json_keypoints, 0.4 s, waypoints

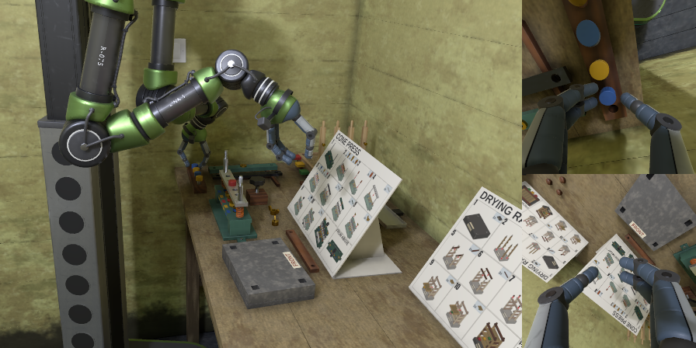R 433 -190 334, 42 4 -91, -82 43 -37, 29, tips 0 -24 146, 12 23 146, -12 23 146. L 112 470 57, 0 0 -100, -100 9 0, 31, tips 0 25 145, 12 -24 147, -12 -23 147. Base. Camera 345 -1281 700, 1 93 -36, 100 1 5
{"right": {"points": [382.2, -194.1, 442.5, 453.3, -200.5, 342.9, 412.5, -179.1, 324.8], "thumb": [0.0, -23.9, 145.6], "index": [11.5, 22.8, 146.5], "middle": [-11.5, 22.5, 146.5]}, "left": {"points": [111.5, 470.2, 177.4, 86.1, 472.5, 57.4, 137.3, 468.0, 57.5], "thumb": [0.0, 25.0, 145.2], "index": [11.5, -23.5, 146.7], "middle": [-11.5, -23.4, 146.5]}, "base": [0.0, 0.0, 0.000]}

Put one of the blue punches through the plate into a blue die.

{"right": {"points": [382.0, -194.3, 442.5, 453.2, -200.7, 343.0, 412.2, -179.3, 324.7], "thumb": [0.0, -23.4, 145.4], "index": [11.5, 22.3, 146.1], "middle": [-11.5, 21.9, 145.9]}, "left": {"points": [111.6, 470.2, 177.0, 92.9, 472.0, 57.0, 130.9, 468.7, 57.0], "thumb": [0.0, 18.4, 145.2], "index": [11.5, -15.7, 146.7], "middle": [-11.5, -15.6, 146.5]}, "base": [0.0, 0.1, 0.000]}
